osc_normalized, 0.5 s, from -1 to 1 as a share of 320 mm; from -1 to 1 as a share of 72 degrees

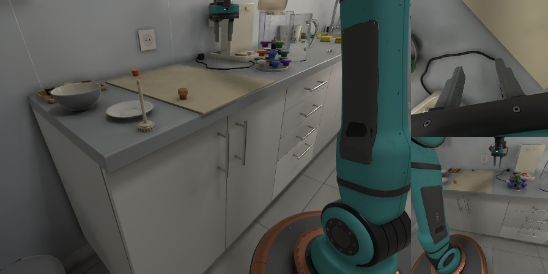R 690 -357 986, 5 -4 -100, 59 81 -1, 44. Camera 109 511 1085, 55 -69 -47, -79 -61 -3

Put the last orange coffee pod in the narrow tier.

[0.252, 0.273, -0.057, -0.031, -0.024, -0.188, 0.19]
